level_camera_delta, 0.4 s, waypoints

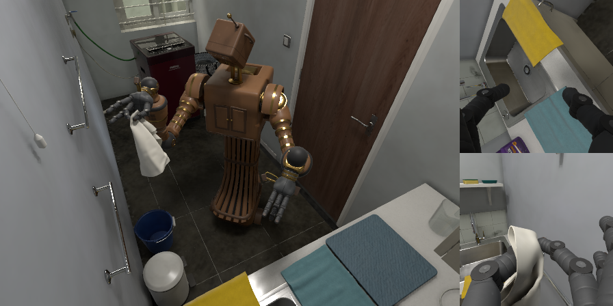R -355 540 793, -3 0 -100, -100 -9 3, 0, tips 0 -9 146, 23 78 145, 0 7 149, -23 78 145. L 156 830 573, -38 72 -58, 27 68 68, 62, tips 0 41 145, 23 -101 131, 0 -39 147, -23 -97 134. Camera 1998, -1 67 74, 100 1 0

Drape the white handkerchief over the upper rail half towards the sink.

R442422558488545492500t500525486i500500500m500462475r500500500 L565556472497521455501t500501500i500497497m500500500r500496496
